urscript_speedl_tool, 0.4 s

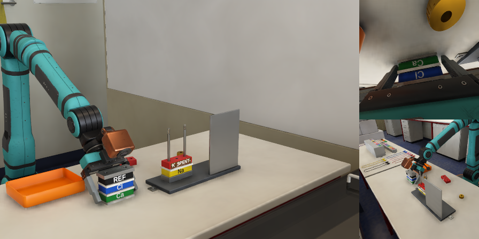R -172 505 1158, 43 77 -48, 75 0 67, 109. Camera 521, 0 25 97, 100 0 0

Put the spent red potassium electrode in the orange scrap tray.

speedl(in_tool([0.006, 0.000, -0.029, 0.00, 0.00, 0.00]), a=5)
rq_move(1)
